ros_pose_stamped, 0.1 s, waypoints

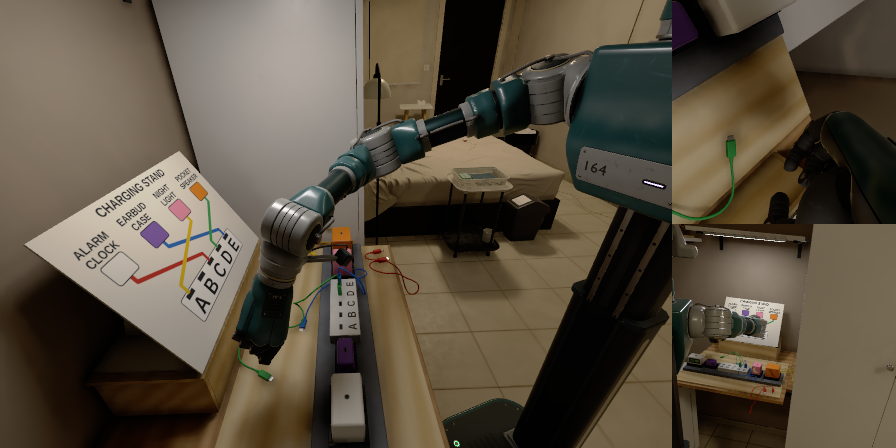R 663 -118 135, 38 -52 -77, 22 85 -47, 11, tips 17 28 106, 18 64 107, 6 44 73, -10 40 65, -22 39 59. Base. Camera 629 282 556, -25 -84 -49, -95 31 -5
pose: {position: {x: 0.6626, y: -0.1178, z: 0.1355}, orientation: {x: 0.059, y: 0.938, z: -0.264, w: 0.217}}
gripper: {position: 0.0112}
thumb: {thumb_x: 0.0173, thumb_y: 0.0277, thumb_z: 0.1062}
index: {index_x: 0.0177, index_y: 0.0644, index_z: 0.1070}
middle: {middle_x: 0.0062, middle_y: 0.0436, middle_z: 0.0732}
ring: {ring_x: -0.0099, ring_y: 0.0401, ring_z: 0.0654}
little: {little_x: -0.0215, little_y: 0.0390, little_z: 0.0588}
base: {forward: 0.0000, left: 0.0000, turn_left: 0.000}

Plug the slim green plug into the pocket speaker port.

pose: {position: {x: 0.6697, y: -0.1204, z: 0.1308}, orientation: {x: 0.198, y: 0.950, z: -0.170, w: 0.172}}
gripper: {position: 0.0132}
thumb: {thumb_x: 0.0175, thumb_y: 0.0269, thumb_z: 0.1069}
index: {index_x: 0.0178, index_y: 0.0668, index_z: 0.1072}
middle: {middle_x: 0.0061, middle_y: 0.0436, middle_z: 0.0740}
ring: {ring_x: -0.0099, ring_y: 0.0401, ring_z: 0.0662}
little: {little_x: -0.0207, little_y: 0.0393, little_z: 0.0598}
base: {forward: -0.0002, left: 0.0003, turn_left: 0.000}
